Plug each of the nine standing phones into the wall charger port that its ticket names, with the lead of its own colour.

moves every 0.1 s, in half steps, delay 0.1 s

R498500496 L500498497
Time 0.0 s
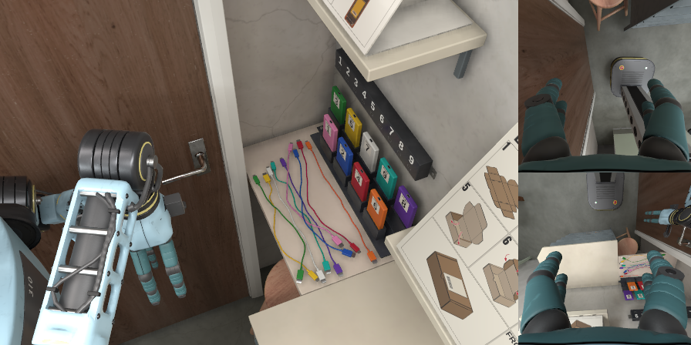C554 R453668337500600500474500596112t519434631i519566631m481566631r481434631e439636265 L419780407500600500526500404112t519566631i519434631m481434631r481566631e347751408

L508498489e511500508
L520498475e526498521
L543498454e552496537
L563498432e579496547
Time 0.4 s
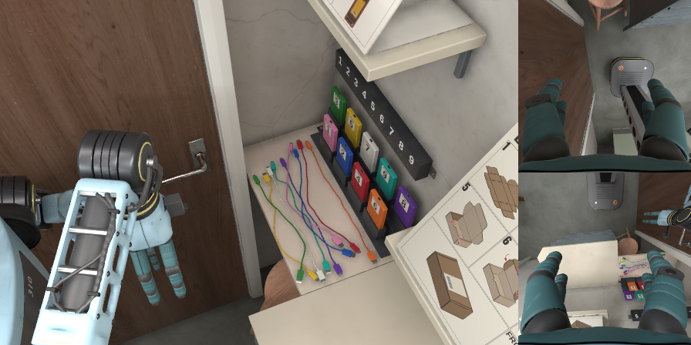C554 R453668337500600500474500596112t519434631i519566631m481566631r481434631e439636265 L421780405500600500526500404112t519566631i519434631m481434631r481566631e349751409

L581498415e608494545
L590498402e628494535
L595498398e638492520
L597496395e643488506
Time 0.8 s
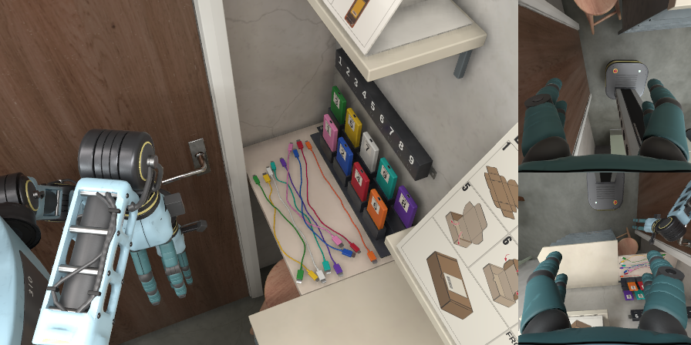C554 R453668337500600499474501596112t519434631i519566631m481566631r481434631e439636265 L434780391499600500526501404112t519566631i519434631m481434631r481566631e364750416

L590496402e632482498
R497498498 L579496414e614482488
L562496431e587488481
L547498448
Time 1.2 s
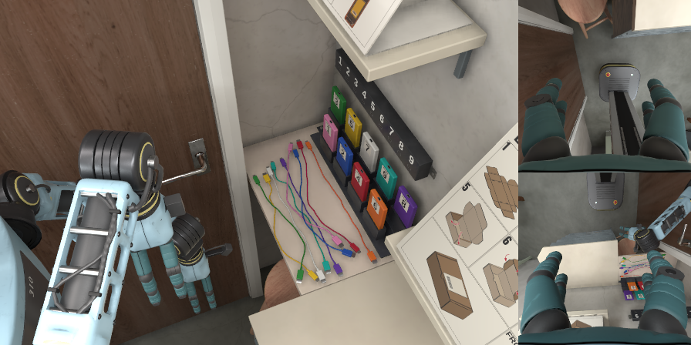C554 R453668337500600500474500596112t519434631i519566631m481566631r481434631e439636265 L449780375499600501527501404112t519566631i519434631m481434631r481566631e389748415

L531498463
hold
hold
hold
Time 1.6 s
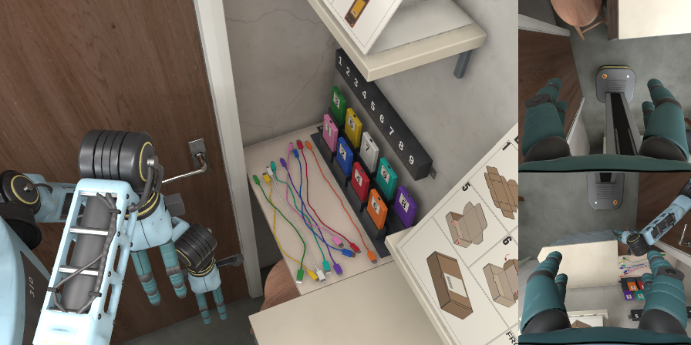C554 R453668337500600500474500596112t519434631i519566631m481566631r481434631e439636265 L453780371499600500527500404112t519566631i519434631m481434631r481566631e394748413

hold
L498498499
hold
hold
L497498498
hold
L497498498
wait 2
R498502482
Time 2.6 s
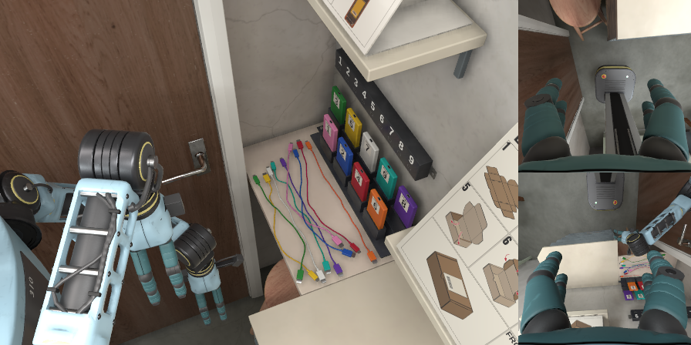C554 R453668337500600500474500596112t519434631i519566631m481566631r481434631e439636265 L453779371500600500526500404112t519566631i519434631m481434631r481566631e394748413

R498506464
R501510444
R501512430e503506434
R501512427e500508431
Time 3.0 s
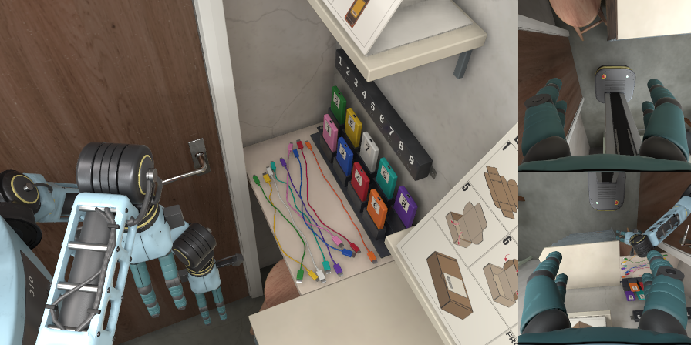C554 R454669330500600500474500596112t519434631i519566631m481566631r481434631e439637258 L453779371500600500526500404112t519566631i519434631m481434631r481566631e394748413

R499510433
R498508444
R498506459
R499504474
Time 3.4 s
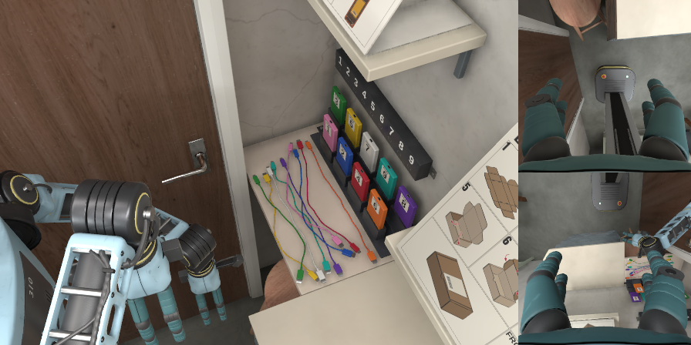C554 R454671321500600500474500596112t519434631i519566631m481566631r481434631e439638250 L453779370500600500526500404112t519566631i519434631m481434631r481566631e394747413

hold
hold
hold
hold
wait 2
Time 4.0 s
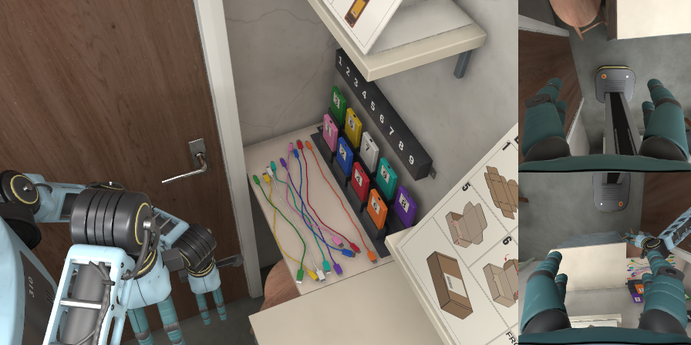C554 R454671319500600500474500596112t519434631i519566631m481566631r481434631e439639247 L453779371500600500526500404112t519566631i519434631m481434631r481566631e394747413

R496498499
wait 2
B501501497
B503502489
B507505478
R498500499 B511507466
B515509455
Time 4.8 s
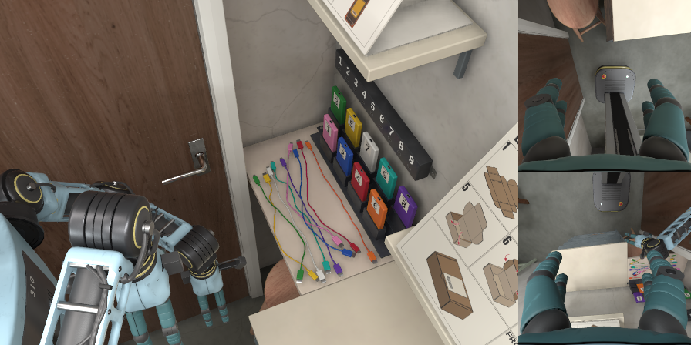C554 R454671317500600500477500597112t519434631i519566631m481566631r481434631e438639246 L456779369500600500523500403112t519566631i519434631m481434631r481566631e398747413

B519511445
B521513437
B523514431
B525515426
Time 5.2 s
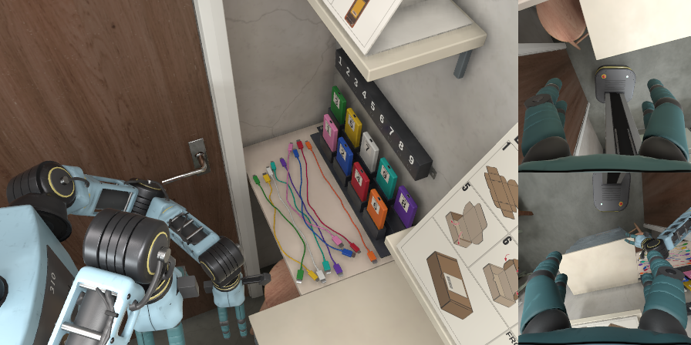C554 R460671310500600500492500600112t519434631i519566631m481566631r481434631e432639243 L470779361500600500508500400112t519566631i519434631m481434631r481566631e419747413

B527515422
B527515420
B526515421
B525515423
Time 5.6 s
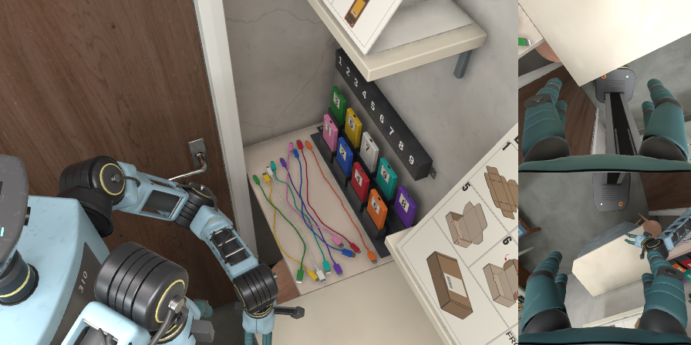C554 R465671299500600500515500599112t519434631i519566631m481566631r481434631e423639239 L486779346500600500485500401112t519566631i519434631m481434631r481566631e449747408

B524514427
B523513433
B520512441
B516511450
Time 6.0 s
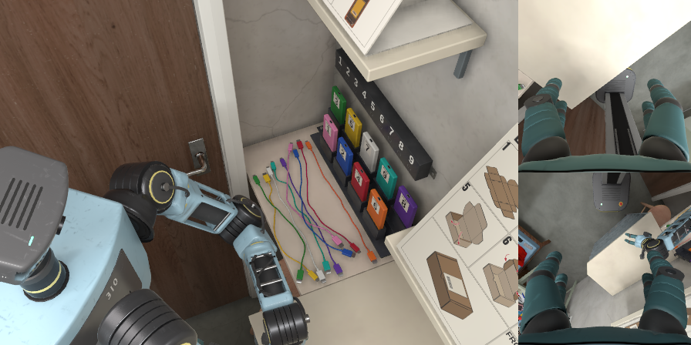C554 R468671286500600500536500593112t519434631i519566631m481566631r481434631e413639237 L498779328500600500464500407112t519566631i519434631m481434631r481566631e475747397

B513509460
B510506471
B506503482
hold
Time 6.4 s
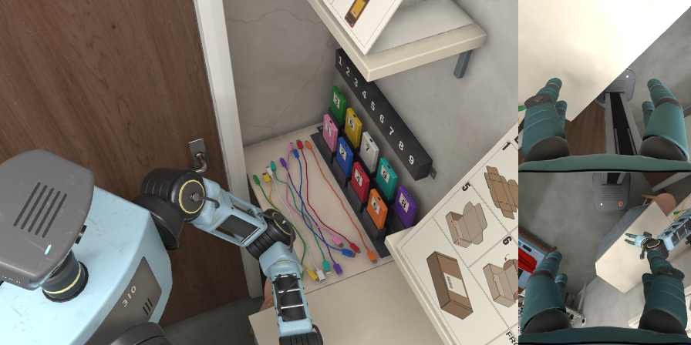C554 R468671279500600500547500588112t519434631i519566631m481566631r481434631e408639237 L504779316500600500453500412112t519566631i519434631m481434631r481566631e489747388

hold
hold
hold
hold
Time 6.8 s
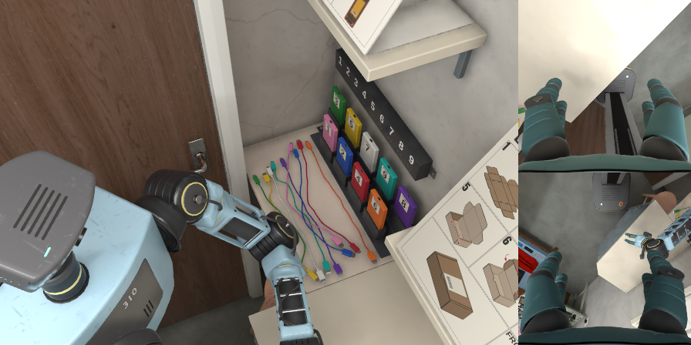C554 R467671278500600500549500587112t519434631i519566631m481566631r481434631e407639237 L504779315500600500452500413112t519566631i519434631m481434631r481566631e490747387

hold
hold
hold
hold
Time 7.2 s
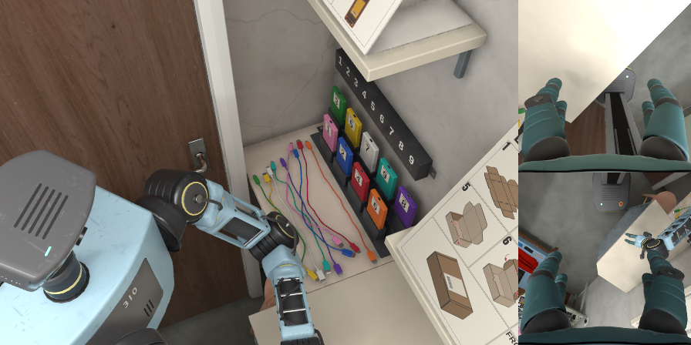C554 R468671278500600500549500587112t519434631i519566631m481566631r481434631e407639237 L504779315500600500452500413112t519566631i519434631m481434631r481566631e490747387

hold
hold
hold
hold
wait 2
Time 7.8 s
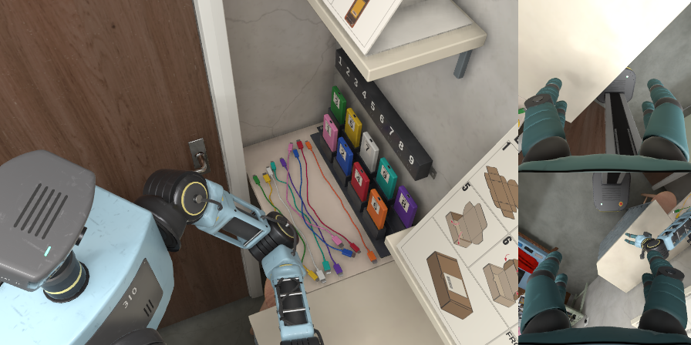C554 R468671278500600500549500587112t519434631i519566631m481566631r481434631e407639237 L504779315500600500452500413112t519566631i519434631m481434631r481566631e490747387

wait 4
L498498499497502500500
L500496497494508501500e494504501
L502494497490516503500e488510503
L506494495485524504500e479514505
L511492495478532504500e471518509
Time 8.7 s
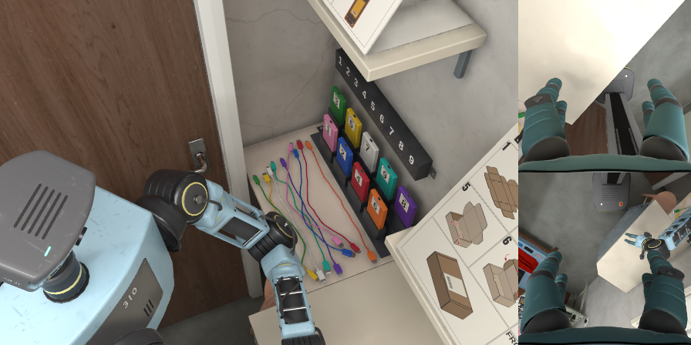C554 R468671278500600500549500587112t519434631i519566631m481566631r481434631e407639237 L504779314499600497447496415112t519566631i519434631m481434631r481566631e490748387

L517490497472540502500e462522512
L525488503467546498500e454526516
L535488513463550493500e446528518
L545492527463554486500e436528523
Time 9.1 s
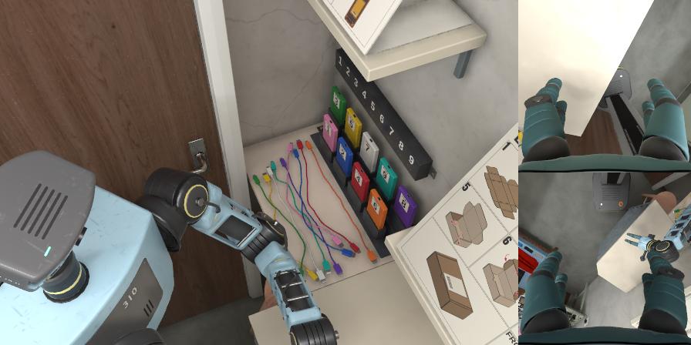C554 R468671278500600500549500587112t519434631i519566631m481566631r481434631e407639237 L507777314495598482430483431112t519566631i519434631m481434631r481566631e484751389

L553496546463556476500e429526528
L561502566467556467500e421524532
L567508592473554456500e413522536
L571516620481554447500e406516538
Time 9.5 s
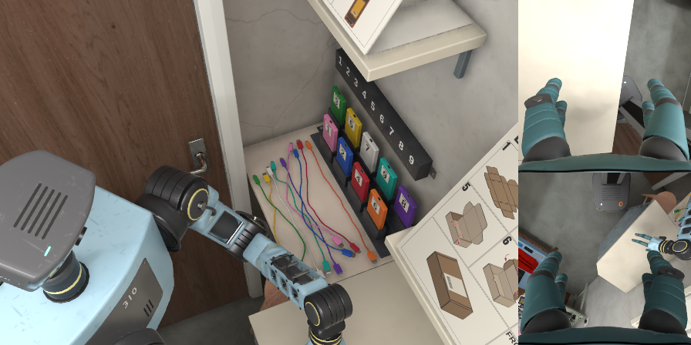C554 R468671278500600500549500587112t519434631i519566631m481566631r481434631e407639237 L516776320498593463410482460112t519566631i519434631m481434631r481566631e473756393

L569520651491552440500e402510541
L563524680507552436500e398502543
L551526707522550432500e397496544
L535524729539550432500e394488545
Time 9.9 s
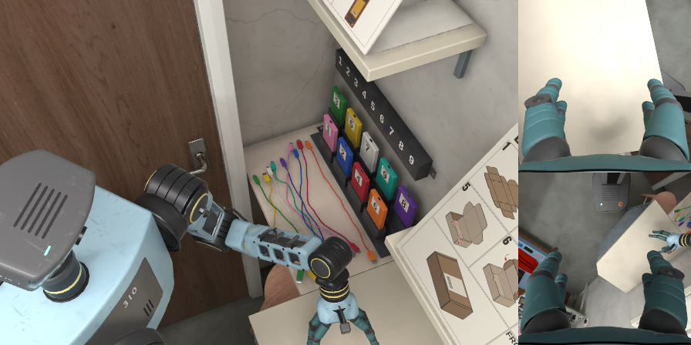C554 R468671278500600500549500587112t519434631i519566631m481566631r481434631e407639237 L529780348518588457402516492112t519566631i519434631m481434631r481566631e454758402

L516516745554550435500e395480543
L498504754566552442500e398470543
L479490756577552452500e403464539
L464476750584552462500e408458535
